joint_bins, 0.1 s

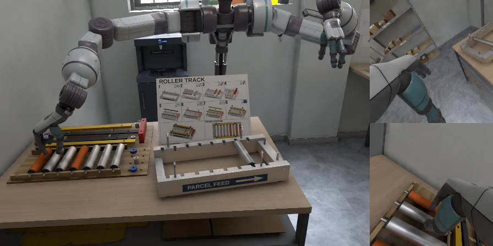R joints 110 63 -118 64 61 -71 105, 721 -793 925, 1 -3 -100, -1 -100 3, 16, tips 21 32 154, 23 84 155, 9 54 93. L joints 37 69 5 135 66 -94 40, 524 379 1180, 0 0 -100, -100 0 0, 119, tips 21 14 152, 30 -130 154, 6 -130 154. Torso joints 511. Base. Camera 1812 -271 1512, -91 1 -42, 4 100 -5

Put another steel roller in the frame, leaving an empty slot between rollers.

125 127 129 126 128 130 129 35 128 128 128 128 128 128 128 128 128 128 128 128 128 128 128 128 255 128 128 128 128 128 128 128 128 128 128 128 128 128
